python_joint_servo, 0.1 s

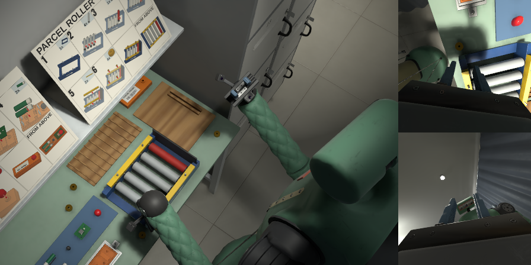R joints -6 0 0 129 -28 69 9, 462 -149 546, -15 44 89, 10 90 -43, 40. L joints -12 7 -5 128 0 -110 78, 481 252 103, 10 8 -99, 94 -33 7, 40. Torso joints 934. Base. Camera 129 505 1742, 25 -35 -90, -75 -66 5
right.servo_j([-0.104, -0.001, -0.004, 2.253, -0.487, 1.203, 0.159])
right.gripper.move(0.040)
left.servo_j([-0.211, 0.120, -0.087, 2.239, 0.005, -1.919, 1.355])
left.gripper.move(0.040)
torso.move(0.934)
base.move(0.000, 0.000, 0.000)

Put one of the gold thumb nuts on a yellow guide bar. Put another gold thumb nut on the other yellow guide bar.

right.servo_j([-0.087, -0.018, -0.029, 2.208, -0.420, 1.000, 0.306])
left.servo_j([-0.219, 0.018, 0.008, 2.234, -0.039, -1.918, 1.519])
